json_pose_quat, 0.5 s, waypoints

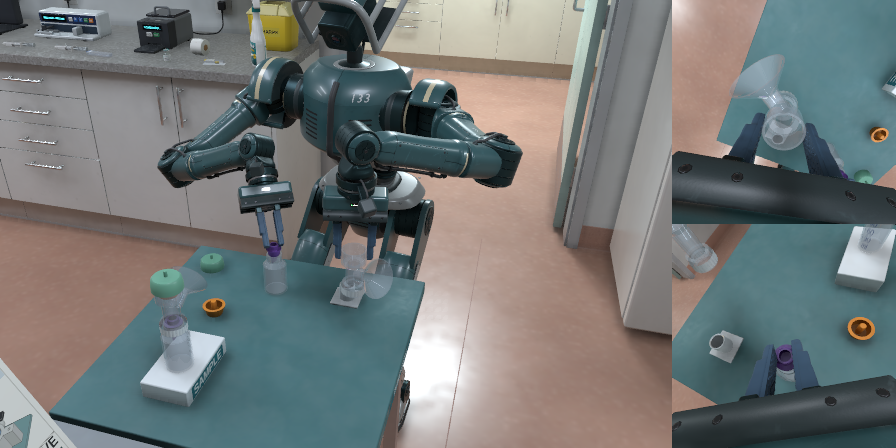R 456 23 123, 51 48 -71, 69 -73 0, 19. L 522 240 198, 1 -1 -100, 42 -91 1, 46. Base. Camera 1380 645 796, -77 -40 -50, -46 89 0
{"right": {"position": [0.456, 0.023, 0.123], "rotation": [0.139, -0.861, -0.341, -0.351], "gripper": 0.019}, "left": {"position": [0.522, 0.240, 0.198], "rotation": [0.005, 0.977, 0.213, 0.002], "gripper": 0.046}, "base": [0.000, 0.000, 0.000]}

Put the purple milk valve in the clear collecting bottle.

{"right": {"position": [0.457, 0.022, 0.111], "gripper": 0.014}, "left": {"gripper": 0.032}}
